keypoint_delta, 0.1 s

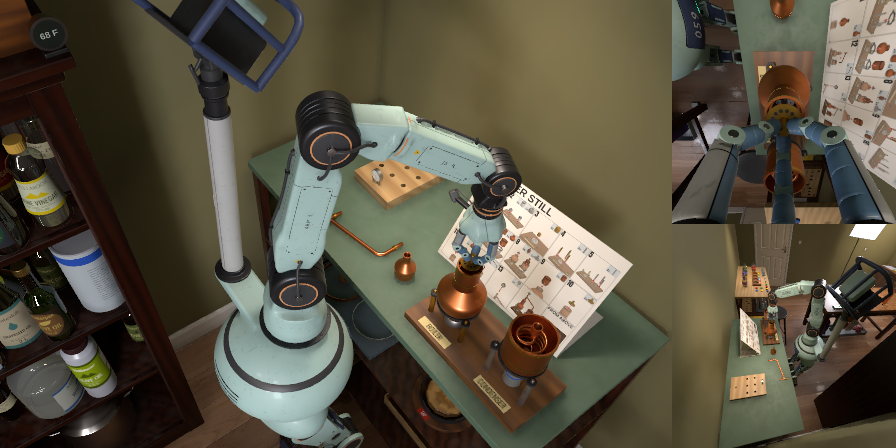R 306 1006 788, 0 100 0, 100 0 8, 6, tips 0 -12 146, 10 6 146, -8 4 146. Base. Camera 2157, 0 75 66, 100 0 0

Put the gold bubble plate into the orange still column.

R501500500504500501492500500t500513493i484490490m517492489 B500500500
